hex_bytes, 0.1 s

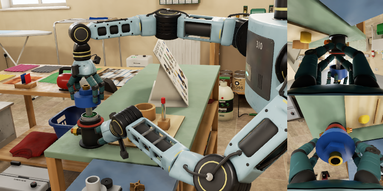R -218 366 1063, 0 100 0, 88 0 -47, 78, tips 19 -46 131, 19 48 132, -19 48 131, -19 -47 132. L -142 465 949, -37 54 75, -90 0 -44, 4, tips 19 10 131, 19 -10 130, -19 -10 132, -19 10 132. Base. Camera 548, -2 33 94, 100 5 0

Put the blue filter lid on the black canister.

7FB7FE8478008008006EA8008008008008008008008008008008008007F07F58477E98047F0FFF8007BD7FF80083280880084D8098007B3809800800800
